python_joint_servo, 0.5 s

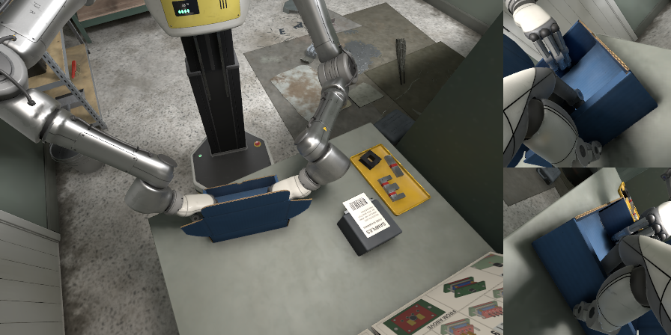R joints 79 44 -113 94 131 -7 -87, 622 -113 27, 37 9 -93, -23 97 0, 3, tips 17 39 134, 21 60 135, 6 58 135, -11 54 131. L joints 31 27 -34 90 70 -69 -58, 617 106 25, 12 -8 -99, 3 100 -8, 14, tips 16 -34 133, 25 -64 134, 7 -64 133, -11 -63 130. Torso joints 878. Base. Camera 896 -21 766, -51 9 -86, 22 97 -3
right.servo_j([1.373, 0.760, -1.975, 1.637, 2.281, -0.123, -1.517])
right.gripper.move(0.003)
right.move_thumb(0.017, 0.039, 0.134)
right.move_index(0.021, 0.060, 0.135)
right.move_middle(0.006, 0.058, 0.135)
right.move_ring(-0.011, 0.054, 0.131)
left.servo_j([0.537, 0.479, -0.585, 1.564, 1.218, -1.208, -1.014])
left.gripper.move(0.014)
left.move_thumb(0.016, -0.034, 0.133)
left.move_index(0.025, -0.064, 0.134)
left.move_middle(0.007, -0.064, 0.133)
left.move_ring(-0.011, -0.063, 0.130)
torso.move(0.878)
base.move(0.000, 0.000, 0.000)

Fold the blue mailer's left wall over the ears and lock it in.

right.servo_j([1.371, 0.760, -1.972, 1.635, 2.281, -0.125, -1.518])
right.gripper.move(0.000)
right.move_thumb(0.013, 0.070, 0.119)
right.move_index(0.021, 0.041, 0.127)
right.move_middle(0.005, 0.050, 0.131)
right.move_ring(-0.011, 0.050, 0.129)
left.servo_j([0.553, 0.473, -0.627, 1.564, 1.153, -1.228, -0.965])
left.gripper.move(0.000)
left.move_thumb(0.010, -0.061, 0.122)
left.move_index(0.022, -0.046, 0.127)
left.move_middle(0.006, -0.059, 0.131)
left.move_ring(-0.011, -0.060, 0.129)
